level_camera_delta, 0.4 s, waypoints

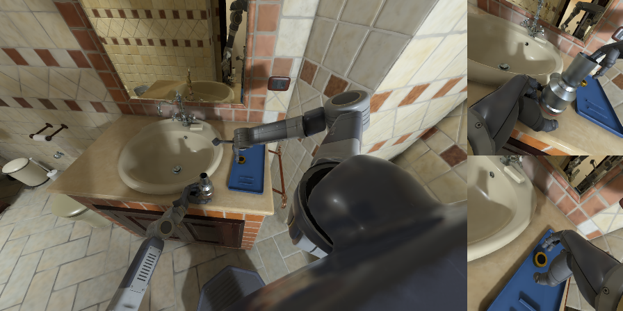R 16 580 524, 0 100 -1, -3 1 100, 60, tips 15 9 124, 24 84 126, 7 84 125, -10 40 66, -21 39 60. L -130 643 348, 77 50 40, 46 0 -89, 48, tips 15 -3 124, 15 -90 126, 7 -43 74, -10 -40 66, -21 -39 59. Base. Head -35 48. Camera 671, 0 75 67, 100 0 0

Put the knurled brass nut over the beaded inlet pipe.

R525539531501502500501t500500500i500500500m500501500r500500499l500500500 L501500500500500500500t500500500i500499500m499500501r500500500l499500499 B500500500
